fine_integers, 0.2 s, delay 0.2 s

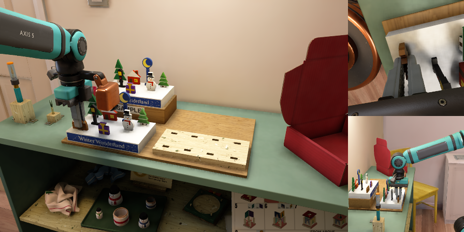R 475 -122 68, 0 0 -100, 91 -41 0, 7. Camera -290 -325 454, 89 -9 -45, -10 -99 -1
47489,-12234,6784,-26350,-17047,28,697

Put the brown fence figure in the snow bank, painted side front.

47473,-12212,6155,-26343,-17041,28,12
